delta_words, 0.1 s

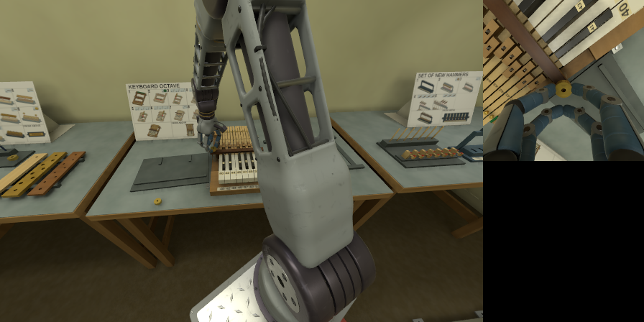R -141 441 578, -6 100 3, -51 -1 -86, 19, tips 18 -17 146, 18 18 146, -18 5 142, -18 -6 142. Base. Head -35 43. Camera 542, 0 68 74, 100 0 0

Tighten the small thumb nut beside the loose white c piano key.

R right 6 away 6 cw 29 tipright 1 close 15t500511496i500483494m500495498r500505498 B500500500
